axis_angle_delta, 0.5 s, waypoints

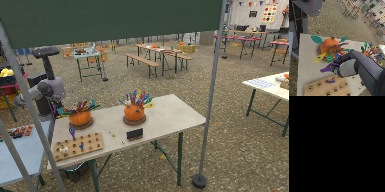R 416 -299 334, -16 -18 -97, 8 98 -20, 0, tips 12 33 104, 20 44 105, 6 45 105, -9 36 47. Base. Camera 1556 -1067 936, -38 82 -43, 91 40 -5

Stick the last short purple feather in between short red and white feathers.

position: -2.9 5.6 0.4; rotation: 0.52 -0.25 0.82 38.8; thumb: 0.5 3.2 -1.8; index: -0.4 -1.7 -0.8; middle: -0.3 -1.4 -0.9; ring: 0.0 0.0 0.1
base: 0.0 0.0 0.0
